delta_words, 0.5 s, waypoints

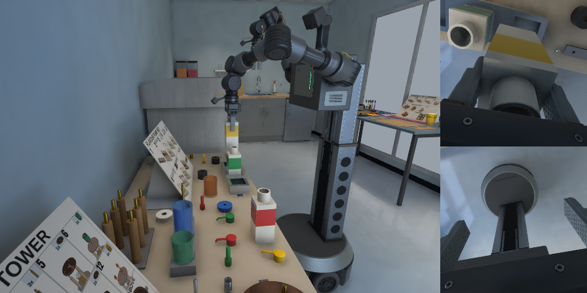R 211 -39 1443, 0 100 0, -14 0 99, 110. L 52 245 1128, 1 100 0, -13 0 99, 58. Base. Camera 486, 0 29 96, 100 1 0

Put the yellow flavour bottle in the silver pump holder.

R left 1 near 1 L left 5 down 83 away 24 cw 1 close 9
